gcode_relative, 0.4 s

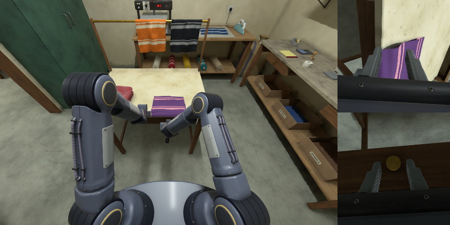R 592 2 731, 71 -1 -71, 1 100 0, 41. L 586 152 870, 71 -1 -71, 71 0 71, 39. Base. Head 0 50. Camera 51 1 1509, 64 0 -77, 0 -100 0

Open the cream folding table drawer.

T1 G91 G1 X14.0 Y-0.2 Z-14.4 A0.0 B0.2 C0.3 S41.0
